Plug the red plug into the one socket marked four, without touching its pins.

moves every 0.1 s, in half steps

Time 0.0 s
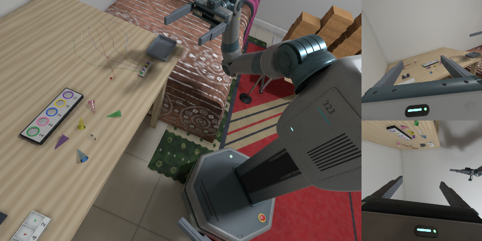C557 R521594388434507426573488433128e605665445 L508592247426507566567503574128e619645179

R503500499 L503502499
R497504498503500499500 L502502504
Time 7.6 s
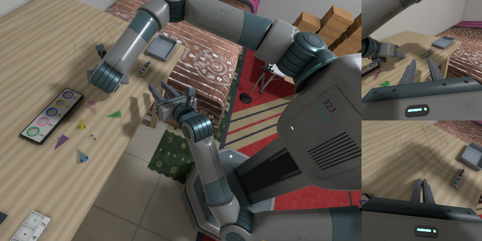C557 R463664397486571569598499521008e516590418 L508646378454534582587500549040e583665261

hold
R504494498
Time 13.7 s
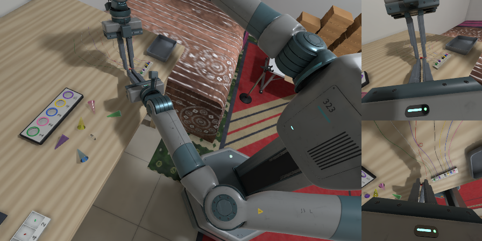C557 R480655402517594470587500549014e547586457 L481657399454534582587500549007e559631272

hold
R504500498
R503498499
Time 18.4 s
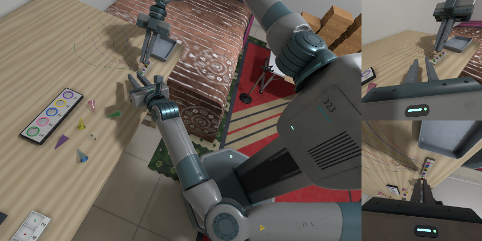C557 R494655412481574435596502474007e587587477 L486654392454534582587500549024e560634263

R515518510487524499500
R508520503
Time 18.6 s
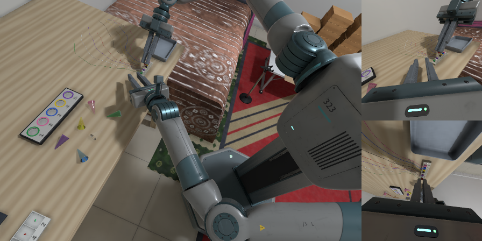C557 R495656413477571434594500467007e591587478 L486654392454534582587500549024e560634263

R504522498496508500500
R502520494
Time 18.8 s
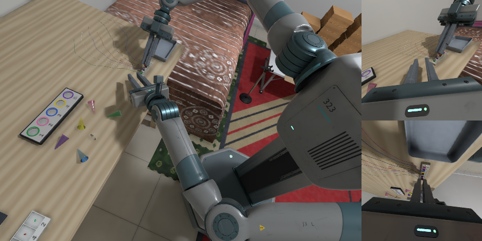C557 R495658413476570433594500465007e591587478 L486654392454534582587500549024e560634263

R502516494
R502510494
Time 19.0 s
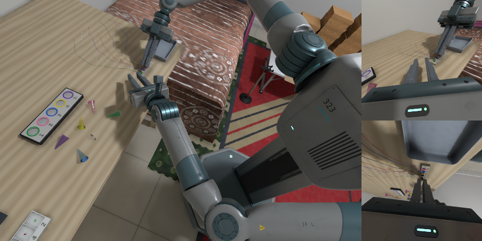C557 R495659412476570433594500465007e591587478 L485654392454534582587500549024e560634263

hold
hold
hold
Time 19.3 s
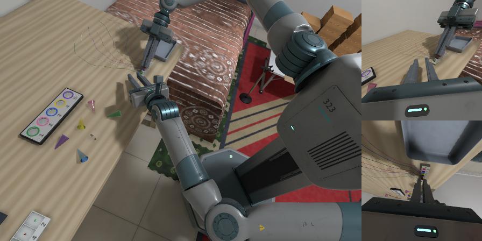C557 R494660412475570433594500465007e591587477 L486654392454534582587500549024e560634263

R503500499
R503502499
hold
R503504499
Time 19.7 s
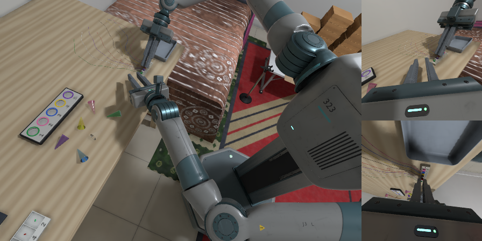C557 R495660412475570433594500465007e591587477 L486654392454534582587500549024e560634263

R503504499
R503506499
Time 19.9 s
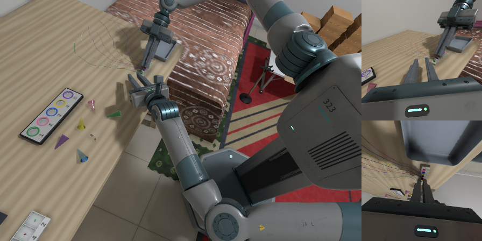C557 R495660412475570433594500465007e591587477 L486654392454534582587500549024e560634263

R503506499
hold
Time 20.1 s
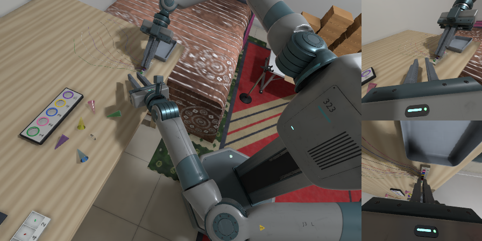C557 R494661412475570433594500465007e590587477 L486654392454534582587500549024e560634263

R503504499
hold
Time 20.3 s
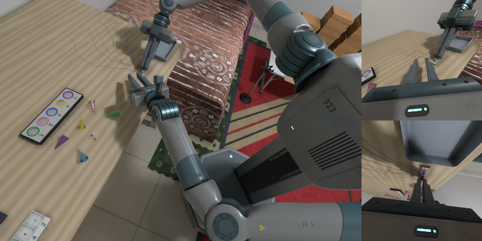C557 R494661412475570433594500465007e590587477 L486654392454534582587500549024e560634263

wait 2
R503502499
R503504499
R503506499
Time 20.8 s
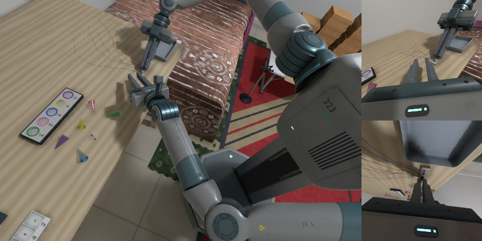C557 R494661412475570433594500465007e590587477 L486654392454534582587500549024e560634263

R503508499
R503508499
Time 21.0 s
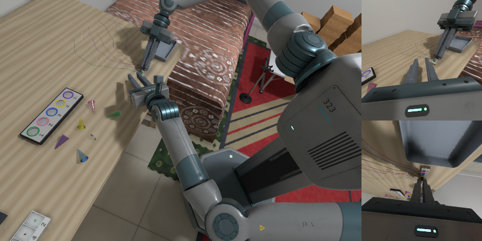C557 R494661412475570433594500465007e590587477 L486654392454534582587500549024e560634263

R503508499
hold
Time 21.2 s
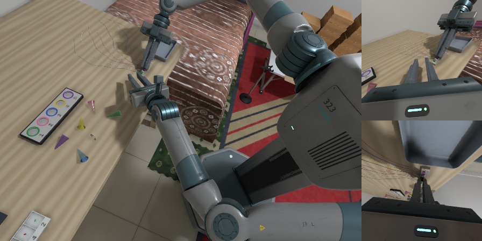C557 R494662412475570433594500465007e590587477 L486654392454534582587500549024e560634263

hold
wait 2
R503504499503500499507
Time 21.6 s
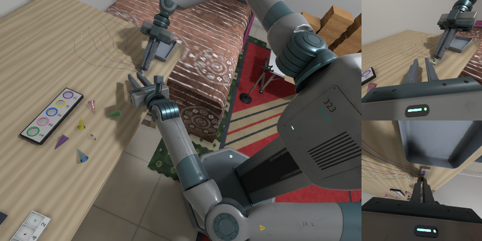C557 R494662412475570433594500465007e590587477 L486654392454534582587500549024e560634263

hold
hold
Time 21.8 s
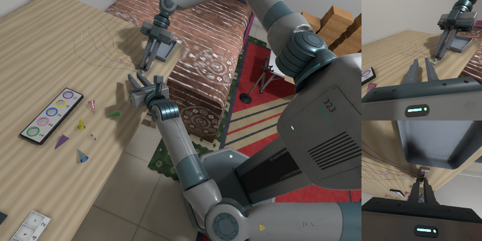C557 R495662412475570433594500465014e590587477 L486654392454534582587500549024e560634263

hold
hold
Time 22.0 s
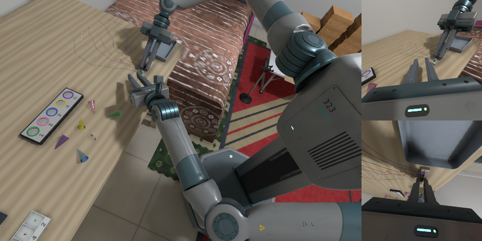C557 R495662412475571434594500465014e590587477 L486654392454534582587500549024e560634263

R501498498
R501494498
R503484499 L505496496
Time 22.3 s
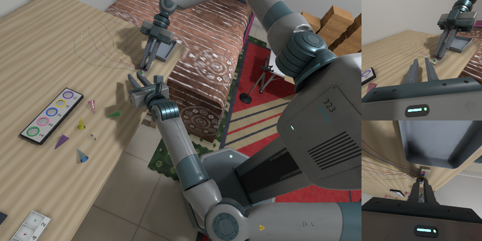C557 R494662412476571434594500465014e590587477 L486654392454534582587500549024e560634263

R505474503500500500511 L504488493
R508454510 L507476488
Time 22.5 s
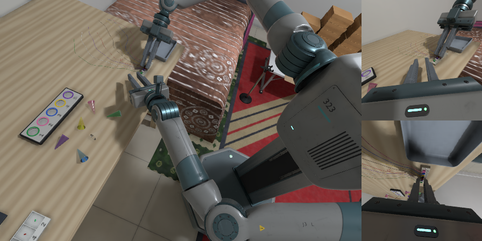C557 R495660412476571434594500465023e591587477 L486653392454534582587500549024e560634262

R509438515499500502515 L508466484
R511420524e524502503 L510458480
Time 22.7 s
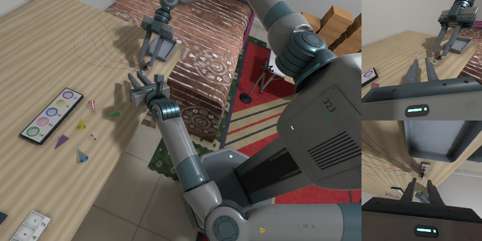C557 R495656414475571434594500465038e593586478 L486651391454534582587500549024e560634261

R513410527500500500512 L508458479
R514412530500500500500 L510464485
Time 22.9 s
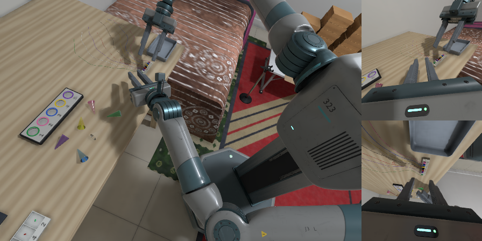C557 R496648416475571434594500465050e596586478 L486647389454534582587500549024e559633259

R513422527 L507476488
R511440521 L504486493
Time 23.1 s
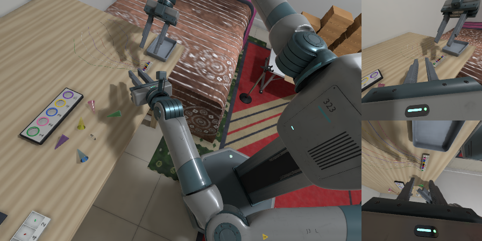C557 R497641419475571434594500465050e598586479 L487645388454534582587500549024e559632258

R508458514
R506476506
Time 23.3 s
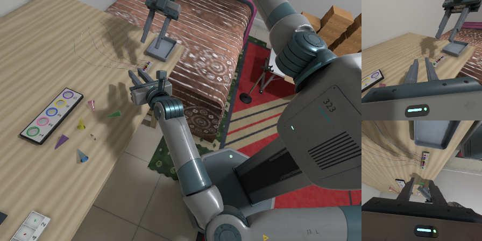C557 R497637420475571434594500465050e599585479 L487644388454534582587500549024e559631257

hold
hold
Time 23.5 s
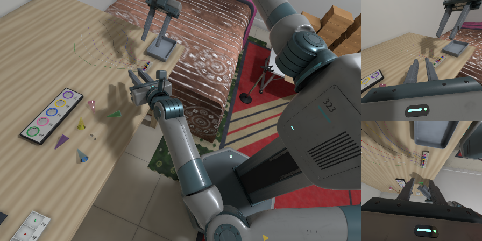C557 R498636420475571434594500465050e599585479 L487644388454534582587500549024e559631257

hold
hold
